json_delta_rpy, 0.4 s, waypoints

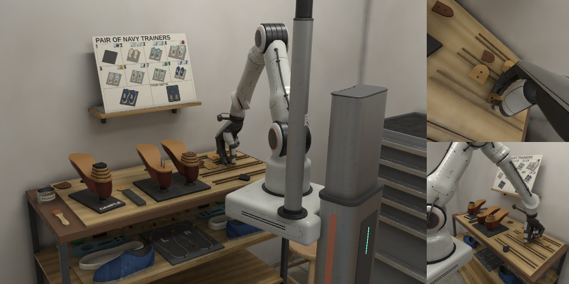R 534 -268 39, -27 2 -96, 93 -24 -26, 19, tips 20 47 177, 33 85 177, 10 90 178, -14 58 84, -30 58 76. Base. Camera -719 1252 717, 64 -72 -29, -75 -67 0

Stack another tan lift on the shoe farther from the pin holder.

{"arm": {"position": {"x": 1.6, "y": -0.8, "z": 6.3}, "grip": 0.03, "thumb": {"thumb_x": 1.8, "thumb_y": 12.0, "thumb_z": -3.0}, "index": {"index_x": -0.7, "index_y": -2.6, "index_z": -0.5}, "middle": {"middle_x": -0.6, "middle_y": -7.7, "middle_z": -3.1}, "ring": {"ring_x": -0.9, "ring_y": 1.7, "ring_z": -3.9}, "little": {"little_x": -0.2, "little_y": 1.4, "little_z": -3.7}}}
